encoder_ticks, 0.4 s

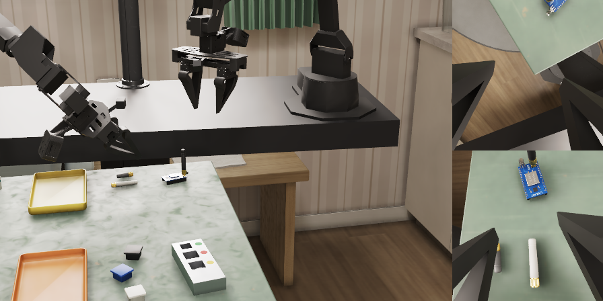R joints 44 38 78 46 53 91, 384 6 870, -18 62 -77, 95 30 2, 46. L joints 50 12 98 -1 67 -170, 327 156 937, 4 -3 -100, -65 -76 0, 50. Camera 1590 52 1331, -93 10 -36, 11 99 -1
2550,2486,2932,2569,2647,3080,46,2616,2181,3162,2040,2815,111,50

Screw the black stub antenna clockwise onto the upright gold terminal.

done
